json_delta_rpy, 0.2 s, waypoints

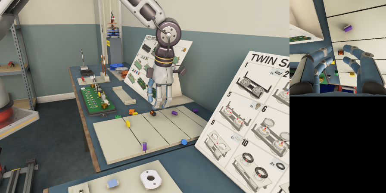R 576 -513 62, 12 14 -98, -79 -59 -18, 28, tips 18 -22 146, 18 22 146, -18 22 146, -18 -22 146. Base. Camera -45 -692 339, 87 32 -37, 35 -94 0

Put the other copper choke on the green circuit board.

{"arm": {"position": {"x": 4.4, "y": 4.1, "z": 0.9}, "rotation": {"roll": -3.6, "pitch": -0.7, "yaw": 18.5}, "grip": 0.23, "thumb": {"thumb_x": 0.0, "thumb_y": -0.2, "thumb_z": 0.1}, "index": {"index_x": 0.0, "index_y": 0.4, "index_z": 0.1}, "middle": {"middle_x": 0.0, "middle_y": 0.8, "middle_z": -0.4}, "ring": {"ring_x": 0.0, "ring_y": -0.4, "ring_z": 0.1}}}
